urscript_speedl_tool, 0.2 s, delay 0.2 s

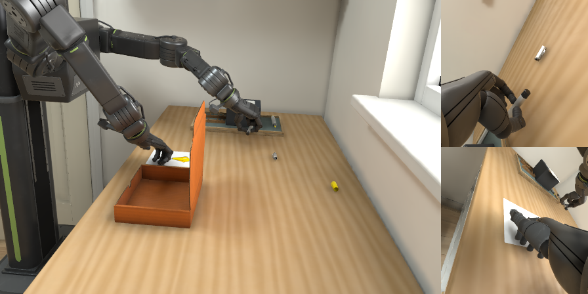R -169 443 1007, 1 100 1, 56 -2 83, 0, tips 54 80 67, 19 67 89, 4 71 94, -11 66 89, -27 58 76. L 112 398 1213, 15 94 30, -98 11 16, 1, tips 15 -29 90, 16 -48 92, 6 -37 57, -8 -34 51, -18 -34 46. Base. Camera 443, 2 35 94, 100 -5 0

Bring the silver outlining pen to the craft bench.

speedl(in_tool([0.000, 0.000, 0.000, 0.00, 0.00, 0.00]), a=5) # right
rq_move(255) # right
set_thumb([0.000, 0.000, 0.000]) # right
set_index([0.000, 0.000, 0.000]) # right
set_middle([0.004, 0.005, -0.005]) # right
set_ring([0.000, 0.000, 0.000]) # right
set_little([0.000, 0.000, 0.000]) # right
speedl(in_tool([0.086, 0.078, 0.046, 0.04, -0.01, 0.01]), a=5) # left
rq_move(255) # left
set_thumb([0.000, 0.000, 0.000]) # left
set_index([0.001, 0.005, -0.003]) # left
set_middle([0.000, 0.000, -0.005]) # left
set_ring([0.000, -0.005, -0.007]) # left
set_little([0.000, 0.000, -0.006]) # left
set_base([0.000, 0.000, 0.00])
